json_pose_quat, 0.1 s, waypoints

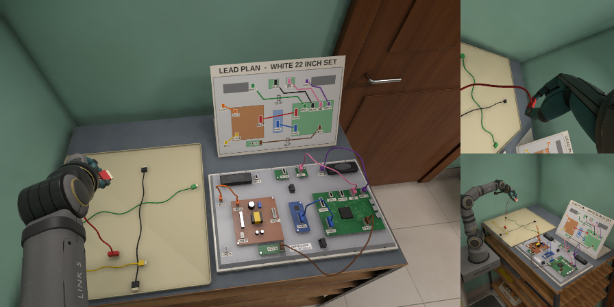R 483 158 1118, 32 -22 -92, 83 53 16, 12, tips 13 23 105, 12 56 105, 6 38 53. Base. Camera 159 -73 1601, 58 -7 -81, -12 -99 0
{"arm": {"position": [0.483, 0.158, 1.118], "rotation": [0.197, 0.485, 0.852, -0.020], "gripper": 0.012, "thumb": [0.013, 0.023, 0.105], "index": [0.012, 0.056, 0.105], "middle": [0.006, 0.038, 0.053]}, "base": [0.000, 0.000, 0.000]}

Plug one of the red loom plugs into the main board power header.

{"arm": {"position": [0.451, 0.147, 1.125], "rotation": [0.166, 0.534, 0.829, -0.035], "gripper": 0.000, "thumb": [0.015, 0.046, 0.096], "index": [0.016, 0.034, 0.096], "middle": [0.006, 0.038, 0.052]}, "base": [0.000, 0.001, 0.000]}
